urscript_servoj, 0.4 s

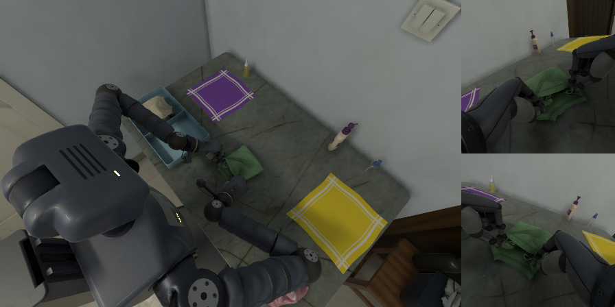R joints 59 27 -106 135 -6 -94 119, 375 10 32, 26 36 -90, 97 -7 25, 0, tips 15 42 124, 16 54 126, 7 45 63, -10 43 56, -22 42 51. L joints 51 68 -92 137 1 -38 92, 391 114 32, 11 -43 -90, -92 30 -25, 0, tips 17 -40 124, 16 -53 126, 6 -45 63, -10 -43 56, -22 -42 51. Torso joints 601. Base. Camera 190 -210 876, 27 35 -90, 76 -65 -2
servoj([1.0277, 0.4781, -1.8557, 2.3559, -0.1121, -1.6322, 2.0759]) # right
rq_move(255) # right
set_thumb([0.015, 0.042, 0.124]) # right
set_index([0.016, 0.054, 0.126]) # right
set_middle([0.007, 0.045, 0.063]) # right
set_ring([-0.010, 0.043, 0.056]) # right
set_little([-0.022, 0.042, 0.051]) # right
servoj([0.8965, 1.1816, -1.5995, 2.3842, 0.0190, -0.6554, 1.5991]) # left
rq_move(255) # left
set_thumb([0.017, -0.040, 0.124]) # left
set_index([0.016, -0.053, 0.126]) # left
set_middle([0.006, -0.045, 0.063]) # left
set_ring([-0.010, -0.043, 0.056]) # left
set_little([-0.022, -0.042, 0.051]) # left
set_torso([0.601])
set_base([0.000, 0.000, 0.0000])

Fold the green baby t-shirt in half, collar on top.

servoj([1.0239, 0.4754, -1.8537, 2.3589, -0.1055, -1.6378, 2.0735]) # right
set_thumb([0.020, 0.080, 0.102]) # right
set_index([0.025, 0.013, 0.100]) # right
set_middle([0.007, 0.044, 0.063]) # right
set_ring([-0.011, 0.043, 0.056]) # right
set_little([-0.021, 0.041, 0.052]) # right
servoj([0.8946, 1.1834, -1.6018, 2.3895, 0.0220, -0.6599, 1.5972]) # left
set_thumb([0.020, -0.077, 0.103]) # left
set_index([0.025, -0.013, 0.101]) # left
set_middle([0.006, -0.044, 0.063]) # left
set_ring([-0.011, -0.043, 0.056]) # left
set_little([-0.021, -0.042, 0.051]) # left
